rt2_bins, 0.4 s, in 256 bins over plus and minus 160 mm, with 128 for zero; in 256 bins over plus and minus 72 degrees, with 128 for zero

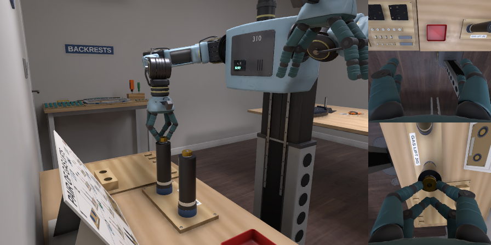R 418 -91 200, 0 0 -100, 100 -9 0, 19, tips 18 -18 130, 19 18 131, -19 6 130, -19 -4 131. L 320 371 412, 0 0 -100, 0 -100 0, 112, tips 19 66 131, 19 -66 131, -19 -66 131, -19 66 131. Base. Camera 758 632 416, -50 -84 -21, -86 51 0

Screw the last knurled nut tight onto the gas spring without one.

0 118 137 128 128 128 41 244 128 128 128 128 128 128 128 128 128 128 128 128 128 128 128 128 128 128 0 128 128 128 128 128 128 128 128 128 128 128 128 128 128 128
